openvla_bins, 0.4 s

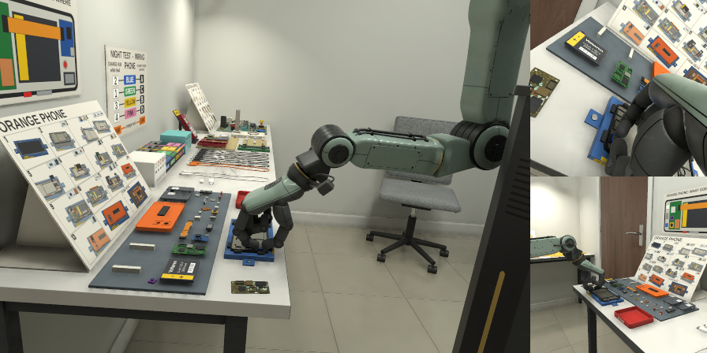R -10 153 790, -8 96 28, -99 -10 6, 0, tips 22 45 129, 24 68 131, 8 54 76, -14 51 67. Base. Camera 376, 8 -96 -27

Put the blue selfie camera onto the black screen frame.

127 118 130 128 128 128 0 128 125 128 128 130 128 128 128 129 128 127 130 128 128 128
